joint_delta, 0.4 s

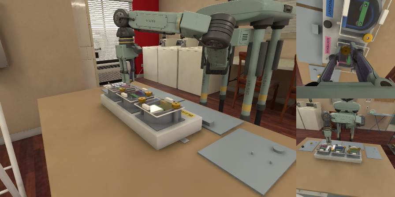R joints -36 115 79 96 64 98 -162, 692 -144 138, 0 0 -100, 99 14 0, 24. Torso joints 588. Base. Camera 1073 500 309, -56 -75 -34, -79 61 -3

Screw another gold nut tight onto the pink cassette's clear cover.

R499495505507505493498493
